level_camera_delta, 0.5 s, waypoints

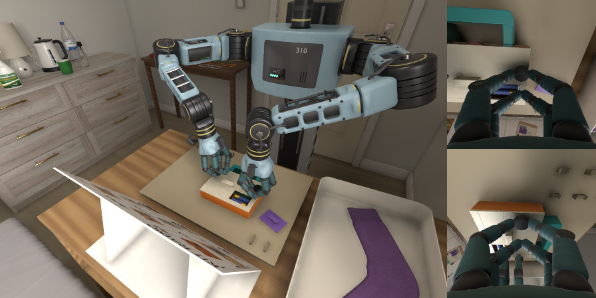R -30 492 553, 26 95 -15, 49 1 87, 18, tips 19 -17 130, 19 17 130, -19 6 127, -19 -5 127. L 72 497 466, -1 100 -1, 87 0 -50, 18, tips 19 17 131, 19 -17 131, -19 -6 127, -19 6 127. Base. Camera 563, -3 59 81, 100 4 0

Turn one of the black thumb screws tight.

R482499492499650498485t500515494i500477489m500489494r500511494 L492499521500655500486t500485493i500524489m500512493r500488493 B500500500
